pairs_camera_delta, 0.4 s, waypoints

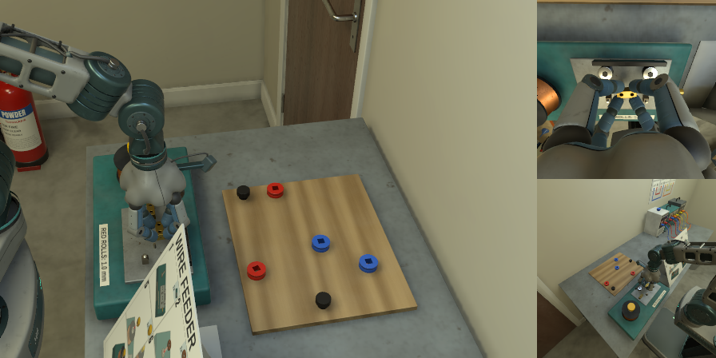R -196 85 1177, -1 74 68, -55 56 -62, 19, tips 0 -18 157, 19 0 157, 0 20 157, -21 0 156. Base. Camera 959, 2 -74 -67

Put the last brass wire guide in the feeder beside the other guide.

position x=-12 y=+10 z=+1 rotation rx=-0.2 ry=+0.0 rz=+0.7 grip=-14 thumb thumb_x=+0 thumb_y=+9 thumb_z=-4 index index_x=-16 index_y=+0 index_z=-8 middle middle_x=-2 middle_y=-18 middle_z=-9 ring ring_x=+17 ring_y=+0 ring_z=-8 | base forward=+0 left=+0 turn_left=+0.0
